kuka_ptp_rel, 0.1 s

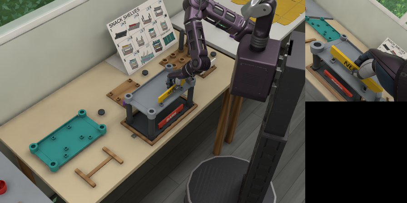R joints 119 -2 -114 130 -113 81 -29, 364 87 217, 7 15 -99, 98 -21 4, 4, tips 12 32 104, 17 49 105, 4 47 105, -10 44 102, -23 44 92. Torso joints 686. Base. Camera 29 1295 1405, 23 -66 -71, -94 -34 1

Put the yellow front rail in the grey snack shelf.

PTP_REL {A1 -0.36, A2 0.01, A3 -0.24, A4 0.09, A5 -0.50, A6 -0.08, A7 0.37}
GRIP(0.0)
